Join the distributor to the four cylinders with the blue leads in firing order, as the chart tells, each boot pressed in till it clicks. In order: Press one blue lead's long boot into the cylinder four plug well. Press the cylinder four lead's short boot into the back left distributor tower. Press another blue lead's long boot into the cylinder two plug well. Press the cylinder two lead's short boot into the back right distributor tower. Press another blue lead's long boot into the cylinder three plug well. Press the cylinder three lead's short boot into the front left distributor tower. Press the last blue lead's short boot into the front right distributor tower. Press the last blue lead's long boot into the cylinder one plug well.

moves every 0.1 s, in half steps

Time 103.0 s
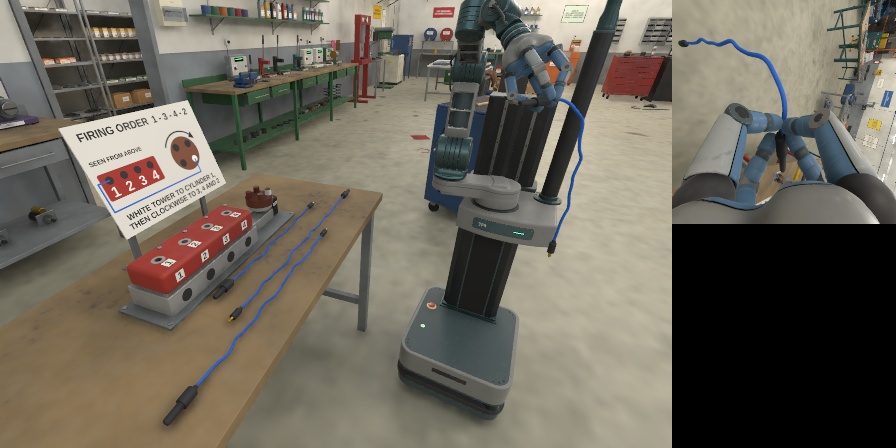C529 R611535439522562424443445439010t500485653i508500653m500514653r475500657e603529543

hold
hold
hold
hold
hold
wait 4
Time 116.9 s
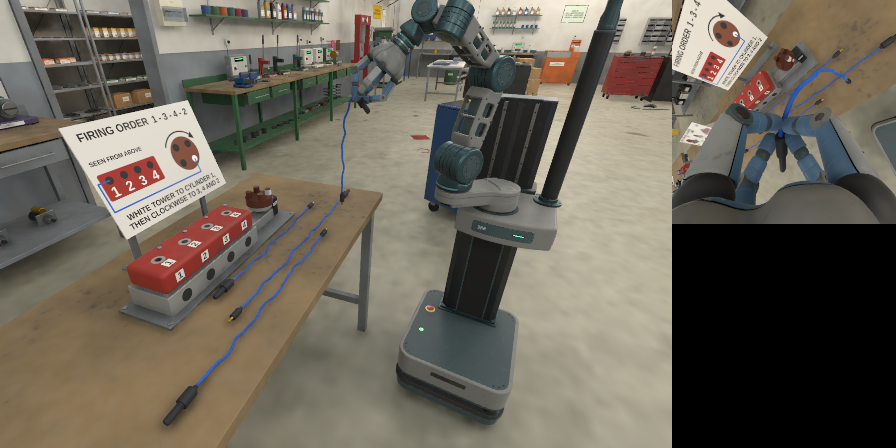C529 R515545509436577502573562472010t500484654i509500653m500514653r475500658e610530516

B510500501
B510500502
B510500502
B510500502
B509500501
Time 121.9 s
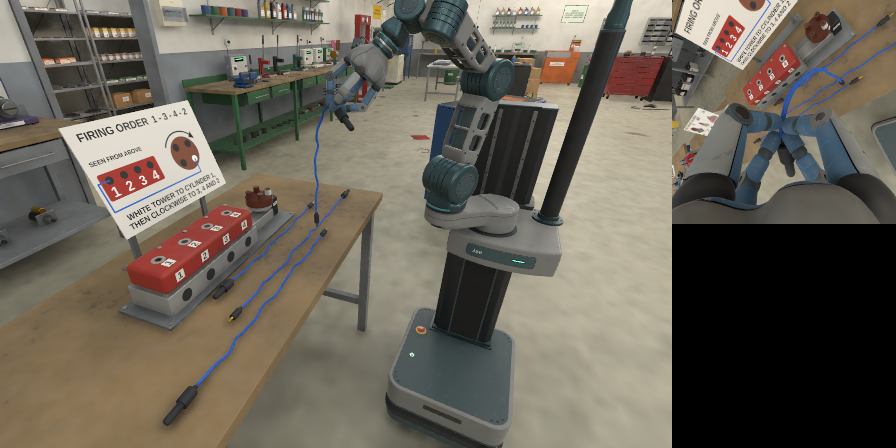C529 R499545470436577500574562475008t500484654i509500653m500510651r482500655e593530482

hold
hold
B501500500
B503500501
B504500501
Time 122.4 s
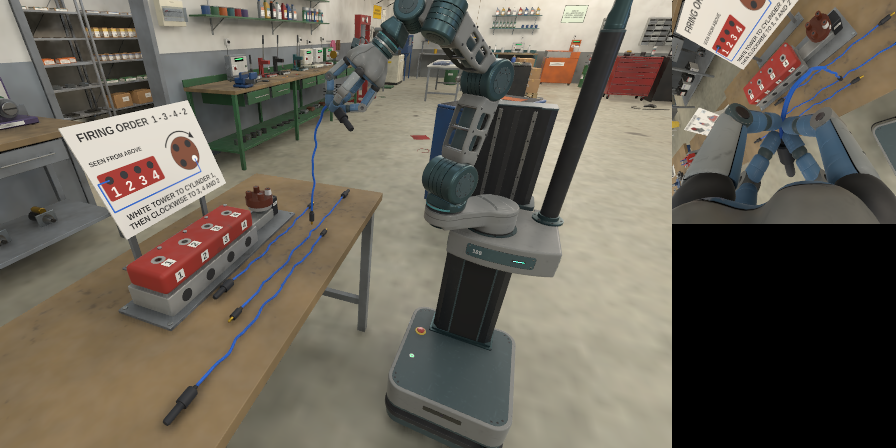C529 R498545469436577499574562475008t500484654i509500653m500510651r482500655e593530481

B506500501
B507500501
B508500501
B509500501
B510500502
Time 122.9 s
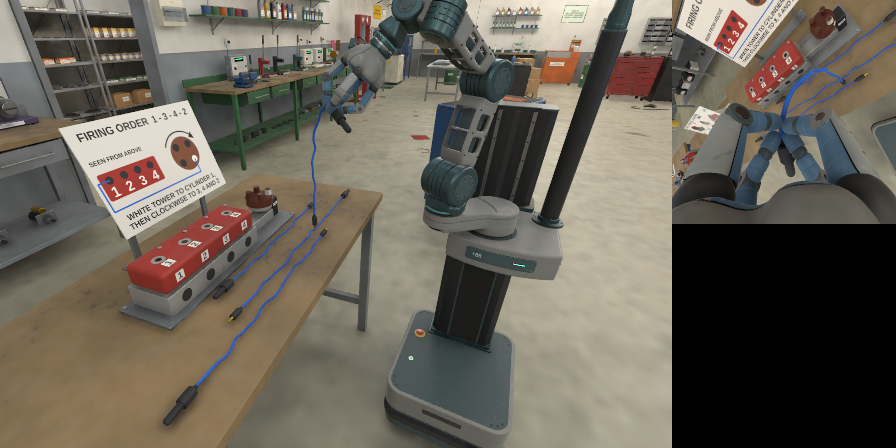C529 R497545465436577499574562475008t500484654i509500653m500510651r482500655e591530477

B510500502
B510500502
B510500502
B510500501
B509500501
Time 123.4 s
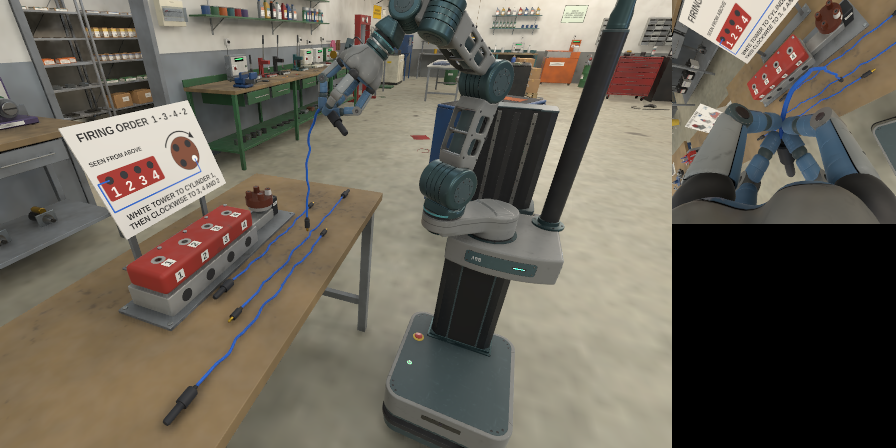C529 R494545460436577499575562476008t500484654i509500653m500510651r482500655e589530472

B508500501
B506500501
B505500501
B504500500
hold
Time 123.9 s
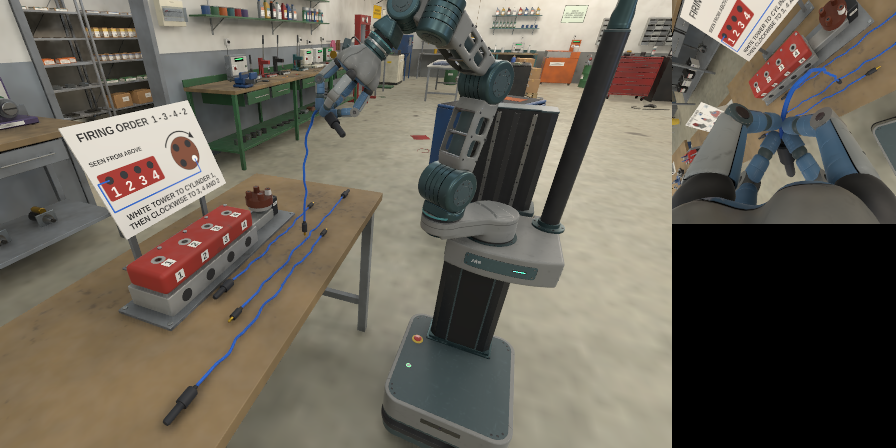C529 R493545456436577499575562476008t500484654i509500653m500510651r482500655e587530469

hold
B501500500
B503500501
B505500501
B506500501
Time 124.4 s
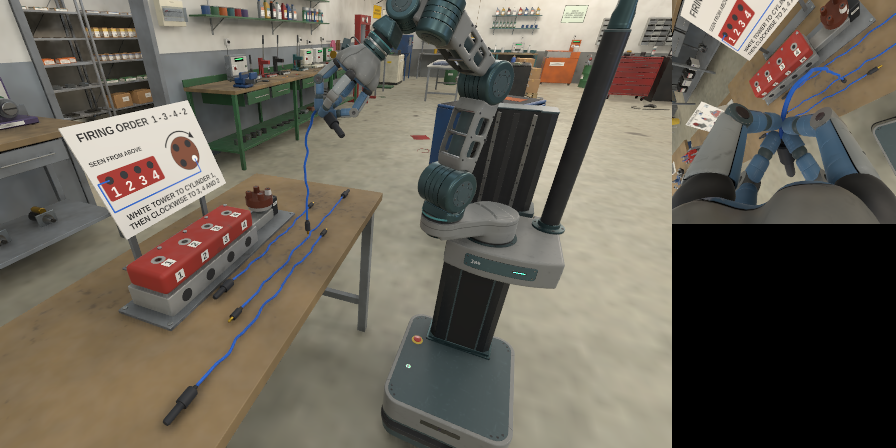C529 R492545455436577499575562476008t500484654i509500653m500510651r482500655e587530468

B507500501
B508500501
B509500502
B510500502
B510500502
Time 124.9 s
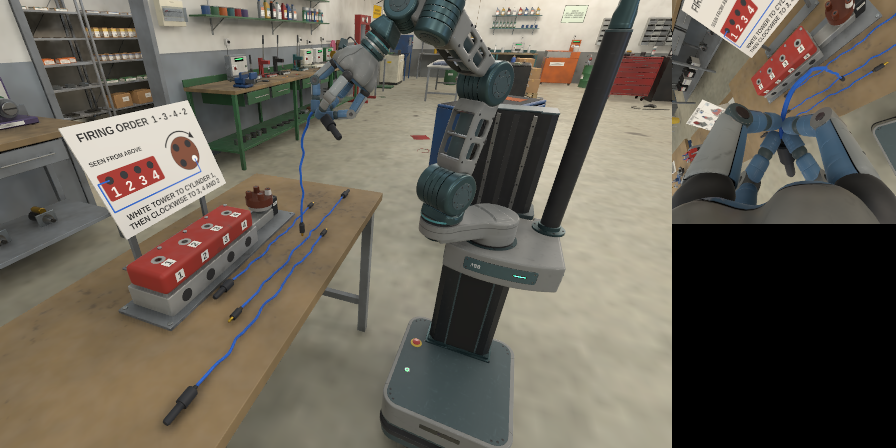C529 R491545450436577498575562476008t500483654i509500653m500510651r482500655e585530463

B510500501
B510500501
B510500501
B509500502
B508500502
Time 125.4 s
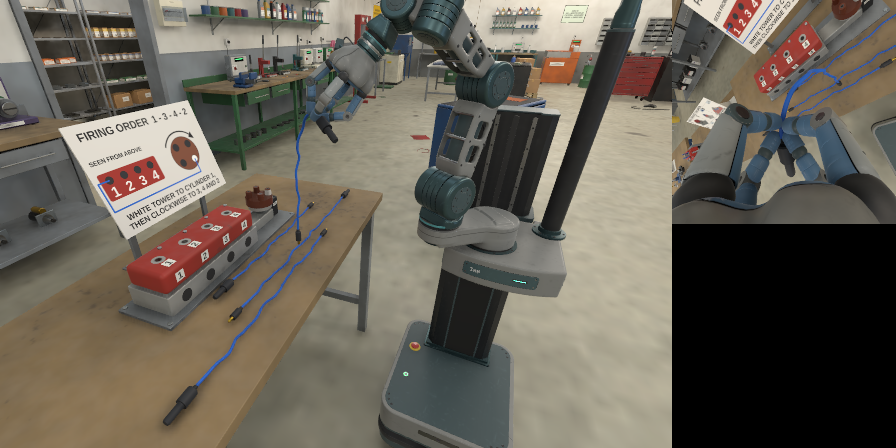C529 R488545445436577498575562477008t500483654i509500653m500510651r482500655e583530458

B507500501
B506500501
B504500500
B503500500
hold
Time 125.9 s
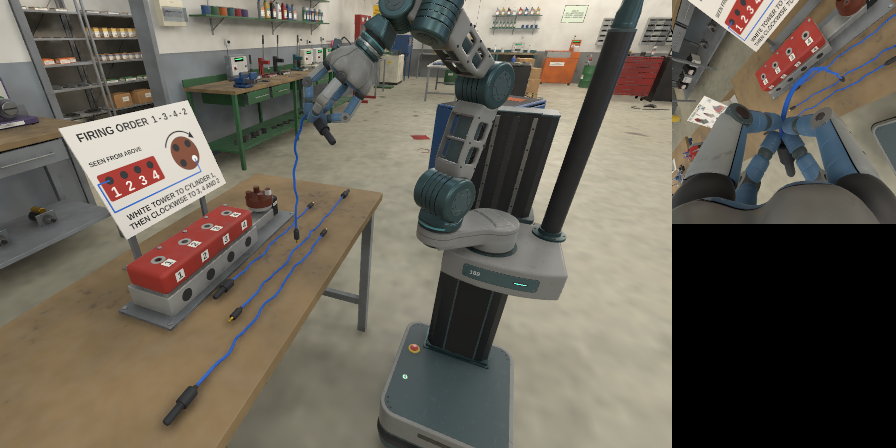C529 R487545442436577498575562477008t500483654i509500653m500510651r482500655e582530456

hold
B502500500
B504500501
B505500501
B506500501
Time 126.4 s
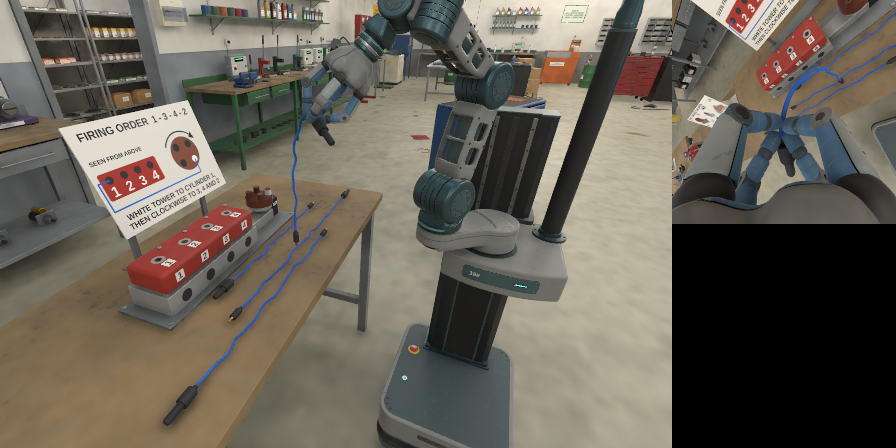C529 R487545440436577498575562477008t500483654i509500653m500510651r482500655e581530454

B508500501
B509500501
Rt500522487 B510500502
B510500502
B510500502
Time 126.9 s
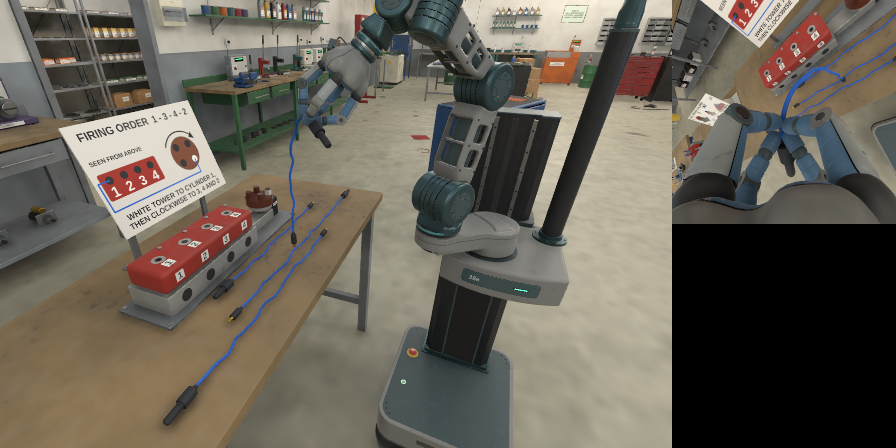C529 R485545435436577497575562477008t500483654i509500653m500510651r482500655e579530450

B510500502
B510500501
B509500501
B509500501
B508500501
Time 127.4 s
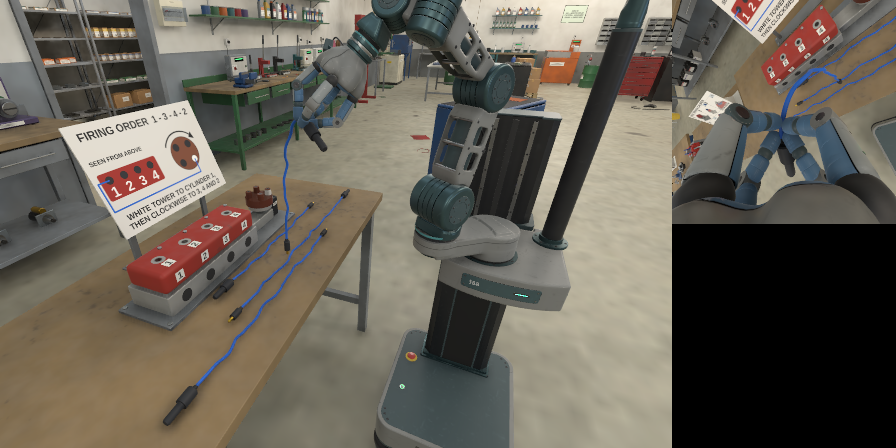C529 R483545430436577497575562478008t500483654i509500653m500510651r482500655e577530445

B506500501
B504500501
B503500500
hold
hold
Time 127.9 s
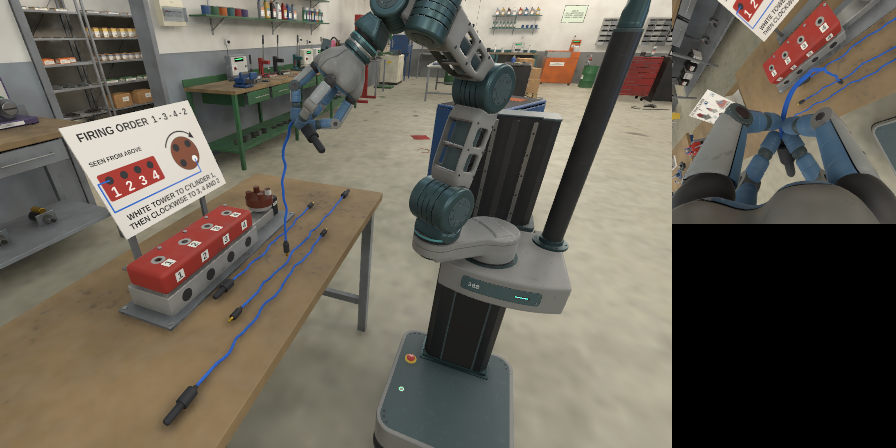C529 R482545427436577497575562478008t500483654i509500653m500510651r482500655e576530443

B502500500
B504500501
B505500501
B506500501
B507500501
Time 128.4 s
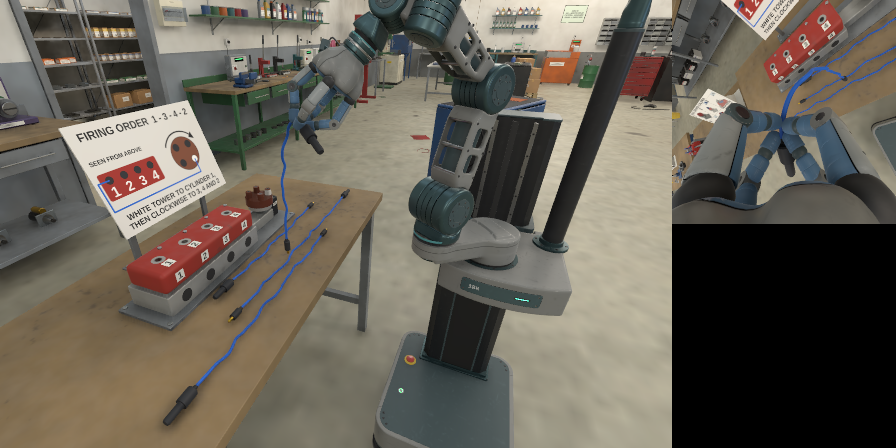C529 R481545425436577497575562478008t500483654i509500653m500510651r482500655e575530441

B509500502
B510500502
B510500502
B510500501
B510500501
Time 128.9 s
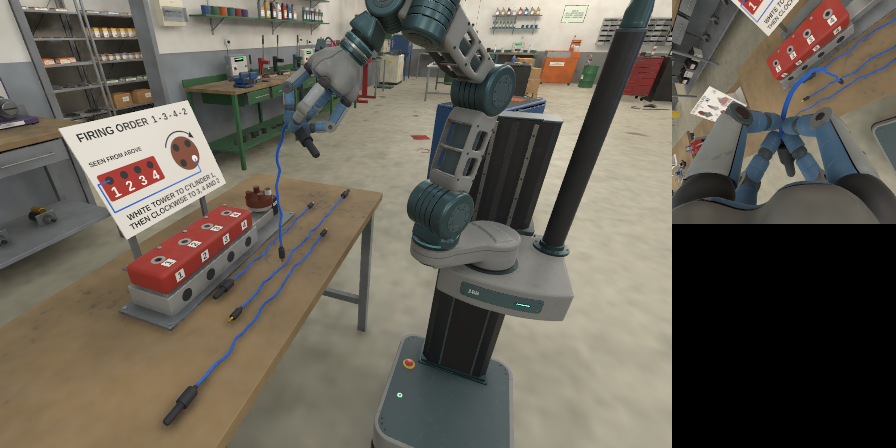C529 R479545420436577496575562479008t500483654i509500653m500510651r482500655e573530436

B510500501
B509500502
B508500502
B507500501
B506500501
